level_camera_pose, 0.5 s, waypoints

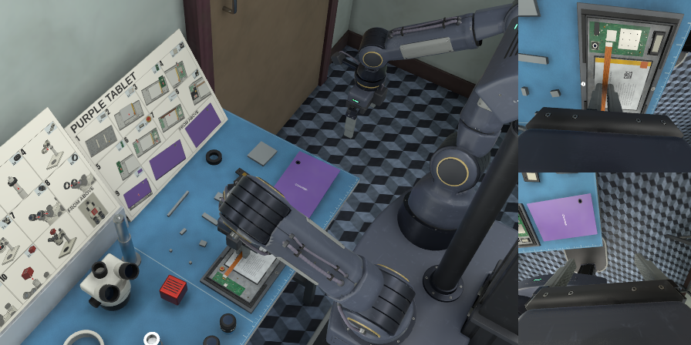R 270 1149 1026, 0 100 0, 55 0 84, 110. L -14 1333 753, 0 100 0, 83 -1 -55, 9. Base. Camera 2161, 1 80 60, 100 -2 0
R567787507500600500555500584110 L496833438500600500583499445009 B500500500

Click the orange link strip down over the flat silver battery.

L496833437500600500583500445008
